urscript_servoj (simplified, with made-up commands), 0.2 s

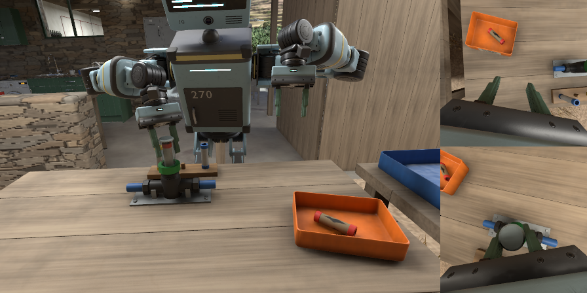R joints 113 25 -84 87 -106 69 29, 628 -52 142, 39 28 -88, 58 -82 -1, 39. L joints 115 56 -71 111 -101 92 46, 541 273 223, 38 -5 -92, -14 -99 -1, 55. Torso joints 406. Camera 1199 157 380, -92 -11 -36, -11 99 -3
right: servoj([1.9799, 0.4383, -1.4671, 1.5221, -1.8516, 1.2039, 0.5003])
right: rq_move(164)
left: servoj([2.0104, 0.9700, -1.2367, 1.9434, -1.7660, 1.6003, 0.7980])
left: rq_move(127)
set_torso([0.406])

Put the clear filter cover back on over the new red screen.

right: servoj([1.9764, 0.4376, -1.4657, 1.5159, -1.8445, 1.2025, 0.4951])
right: rq_move(102)
left: servoj([2.0107, 0.9694, -1.2365, 1.9425, -1.7659, 1.6007, 0.7976])
